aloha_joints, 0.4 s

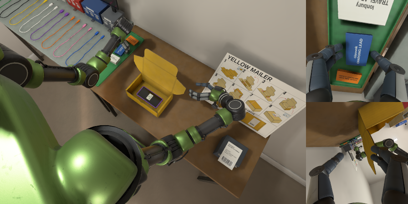R joints 24 20 82 59 -86 -161, 584 -220 944, -13 93 -35, -94 0 34, 65, tips 0 -42 145, 12 41 147, -12 41 146. L joints 6 25 75 -41 -99 -96, 605 351 823, 0 0 -100, -13 99 0, 67, tips 0 43 145, 12 -42 147, -12 -42 146. Torso joints 607. Base. Camera 135 -301 1757, 29 24 -93, 61 -79 -2
[0.113, 0.435, 1.312, -0.707, -1.720, -1.670, 0.53, 0.000, 0.043, 0.145, 0.012, -0.042, 0.147, -0.012, -0.042, 0.146, 0.419, 0.352, 1.436, 1.035, -1.506, -2.816, 0.52, 0.000, -0.042, 0.145, 0.012, 0.041, 0.147, -0.012, 0.041, 0.146, 0.607, 0.000, 0.000, 0.000]

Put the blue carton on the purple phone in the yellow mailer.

[0.113, 0.435, 1.309, -0.707, -1.717, -1.668, 0.38, 0.000, 0.031, 0.145, 0.012, -0.030, 0.147, -0.012, -0.030, 0.146, 0.419, 0.352, 1.435, 1.036, -1.505, -2.817, 0.52, 0.000, -0.042, 0.146, 0.012, 0.041, 0.147, -0.012, 0.041, 0.146, 0.607, 0.000, 0.000, 0.000]
